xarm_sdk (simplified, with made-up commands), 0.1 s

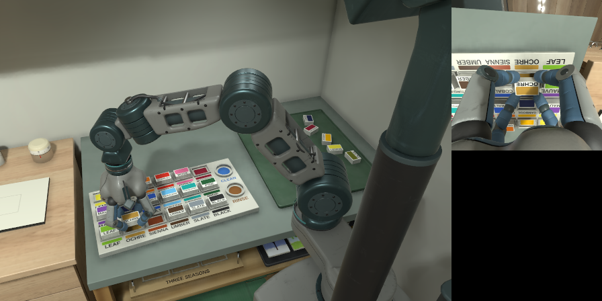R 442 386 57, 0 0 -100, 73 68 0, 41, tips 0 -30 157, 31 0 157, 0 31 157, -32 0 157. Base. Camera -250 427 774, 72 -31 -62, -39 -92 0
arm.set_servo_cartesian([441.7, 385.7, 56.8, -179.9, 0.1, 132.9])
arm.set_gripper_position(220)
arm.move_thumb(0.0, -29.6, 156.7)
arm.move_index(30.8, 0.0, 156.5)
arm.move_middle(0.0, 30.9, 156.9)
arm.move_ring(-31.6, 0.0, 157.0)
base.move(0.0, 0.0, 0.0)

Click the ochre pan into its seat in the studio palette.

arm.set_servo_cartesian([440.3, 384.5, 45.7, -180.1, 0.1, 132.8])
arm.set_gripper_position(143)
arm.move_thumb(0.0, -18.2, 152.2)
arm.move_index(14.7, 0.0, 150.5)
arm.move_middle(-2.0, 12.9, 149.9)
arm.move_ring(-13.1, 0.0, 149.8)
